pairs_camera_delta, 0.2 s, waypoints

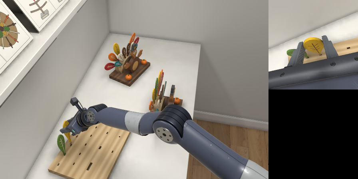R -295 160 1205, -71 30 64, 36 -64 68, 43. Base. Camera 1096, 0 -74 -68

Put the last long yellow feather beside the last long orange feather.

position x=+1 y=-31 z=-27 rotation rx=-0.5 ry=+0.4 rz=+0.3 grip=-11 | base forward=+0 left=+0 turn_left=+0.0
